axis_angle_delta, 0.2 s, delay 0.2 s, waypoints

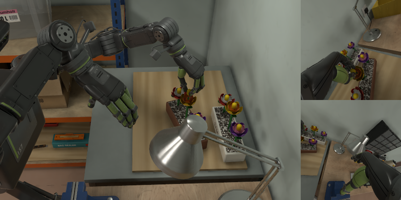R 401 -50 396, 0 0 -100, 97 -25 0, 96, tips 15 -12 123, 21 106 124, 4 106 125, -13 107 122, -28 104 102. L 592 246 214, 0 -2 -100, -92 39 -1, 8, tips 15 -36 124, 24 -58 125, 6 -59 124, -10 -43 56, -22 -41 51. Base. Camera 567 -610 998, -9 71 -70, 99 13 0

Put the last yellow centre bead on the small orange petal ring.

right position: -0.1 0.0 0.0; rotation: -0.04 0.37 0.93 0.3
left position: -0.1 0.0 -1.0; rotation: -0.77 -0.20 0.61 0.5; gripper: 0.0; thumb: 0.1 -1.2 -0.4; index: -0.1 0.7 -0.2; middle: 0.0 0.5 -0.2; ring: 0.0 0.0 0.0; little: 0.1 0.1 0.1
base: 0.0 0.0 0.0
